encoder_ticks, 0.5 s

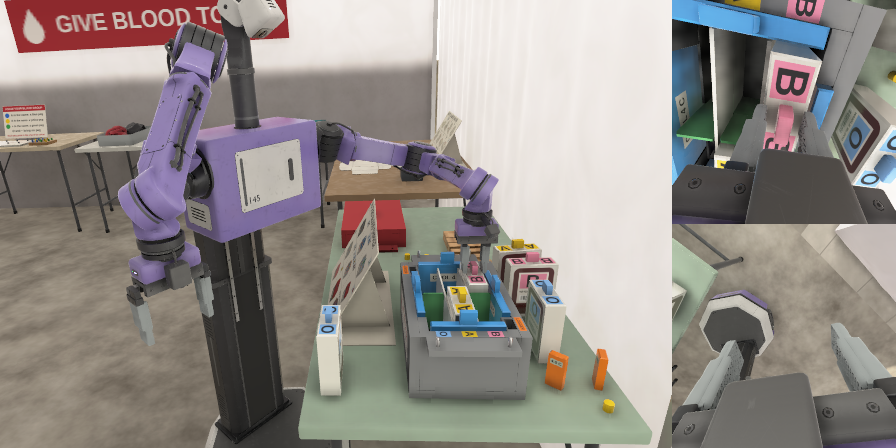R joints 157 -14 -37 124 48 -58 -39, 374 -406 323, 0 0 -100, 0 -100 0, 94. L joints 66 54 111 93 -68 -112 -158, 536 289 199, 0 0 -100, 77 63 0, 36. Torso joints 780. Base. Camera 1016 -672 724, -66 66 -36, 72 69 -5
3835,1891,1624,3459,2597,1388,1604,94,2795,2662,3309,3110,1276,779,254,36,780,0,0,2048

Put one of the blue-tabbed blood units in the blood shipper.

3835,1891,1624,3458,2597,1387,1603,94,2864,2668,3293,3140,1356,714,318,36,780,0,0,2048
